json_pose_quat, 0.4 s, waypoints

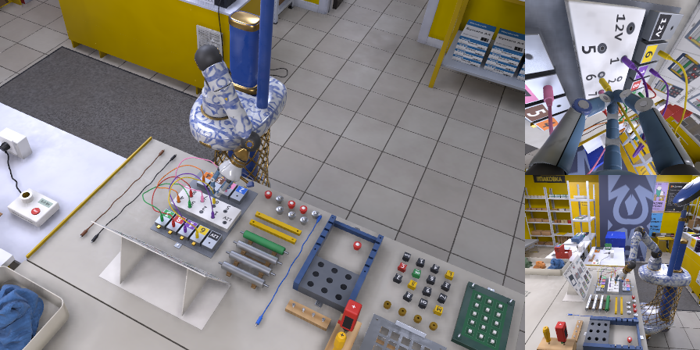R 461 242 935, 50 -30 -82, 73 -36 58, 0, tips 0 -4 148, 7 4 148, -7 4 148. Base. Camera 1516 963 2382, -62 -31 -72, -49 87 4
{"arm": {"position": [0.461, 0.242, 0.935], "rotation": [0.268, 0.814, 0.496, 0.142], "gripper": 0.000, "thumb": [0.000, -0.004, 0.148], "index": [0.007, 0.004, 0.148], "middle": [-0.007, 0.004, 0.148]}, "base": [0.000, 0.000, 0.000]}

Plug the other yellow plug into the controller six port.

{"arm": {"position": [0.466, 0.242, 0.934], "rotation": [0.263, 0.815, 0.496, 0.144], "gripper": 0.009, "thumb": [0.000, 0.010, 0.140], "index": [-0.012, -0.007, 0.136], "middle": [0.012, -0.007, 0.136]}}
